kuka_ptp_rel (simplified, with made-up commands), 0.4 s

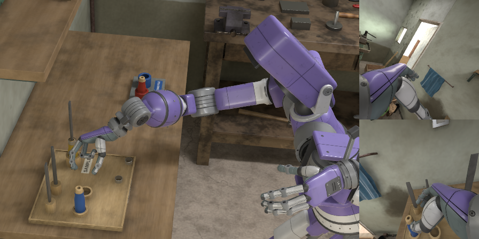R joints 91 14 -51 74 -143 57 -101, 709 38 159, 21 67 -71, 96 -29 0, 47, tips 15 16 124, 24 78 125, 6 77 126, -10 40 66. L joints 123 147 -36 141 111 -56 94, 249 381 456, 84 -38 -38, -44 -89 -7, 96, tips 15 12 123, 21 -106 124, 4 -106 125, -13 -107 122. Torso joints 422. Base. Camera 523 1239 1291, -5 -79 -61, -100 2 6

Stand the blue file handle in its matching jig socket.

R: PTP_REL {A1 0.43, A2 -1.90, A3 -0.66, A4 -3.58, A5 1.10, A6 -2.16, A7 -1.98}
R: GRIP(46.8)
L: PTP_REL {A1 0.02, A2 -0.02, A3 -0.10, A4 -0.03, A5 -0.04, A6 0.01, A7 -0.05}
